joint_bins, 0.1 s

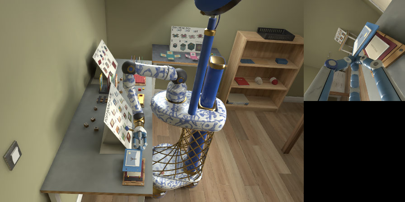R joints -18 72 23 123 109 65 -19, 217 447 91, -25 96 -14, 2 -13 -99, 0, tips 0 -7 146, 6 5 146, -5 5 147. Torso joints 592. Base. Camera 67 1292 1060, 10 -80 -59, -98 -17 7

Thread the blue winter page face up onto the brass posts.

127 130 128 128 130 128 126 40 128 128 128 128 128 128 128 128 128 128 128 128 128
